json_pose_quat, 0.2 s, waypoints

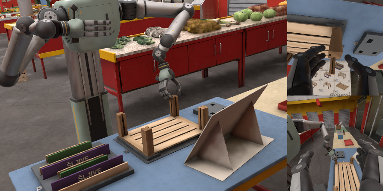R 408 -132 556, 3 99 -12, 100 -3 1, 118, tips 0 -69 145, 23 67 147, 0 67 147, -23 67 147. L 402 259 135, 45 -3 -89, 3 100 -2, 51, tips 0 35 145, 23 -34 147, 0 -34 147, -23 -34 146. Base. Camera 1643 -779 722, -78 53 -34, 59 80 -10
{"right": {"position": [0.408, -0.132, 0.556], "rotation": [0.460, -0.534, -0.525, -0.477], "gripper": 0.118, "thumb": [0.000, -0.069, 0.145], "index": [0.023, 0.067, 0.147], "middle": [0.000, 0.067, 0.147], "ring": [-0.023, 0.067, 0.147]}, "left": {"position": [0.402, 0.259, 0.135], "rotation": [0.230, 0.012, 0.973, -0.013], "gripper": 0.051, "thumb": [0.000, 0.035, 0.145], "index": [0.023, -0.034, 0.147], "middle": [0.000, -0.034, 0.147], "ring": [-0.023, -0.034, 0.146]}, "base": [0.000, 0.000, 0.000]}

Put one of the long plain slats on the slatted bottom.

{"right": {"position": [0.409, -0.143, 0.554], "rotation": [0.411, -0.507, -0.582, -0.485], "gripper": 0.100, "thumb": [0.000, -0.060, 0.145], "index": [0.023, 0.057, 0.147], "middle": [0.000, 0.057, 0.147], "ring": [-0.023, 0.057, 0.147]}, "left": {"position": [0.408, 0.267, 0.161], "rotation": [0.228, 0.051, 0.972, -0.022], "gripper": 0.073, "thumb": [0.000, 0.047, 0.145], "index": [0.023, -0.046, 0.146], "middle": [0.000, -0.045, 0.146], "ring": [-0.023, -0.045, 0.146]}}
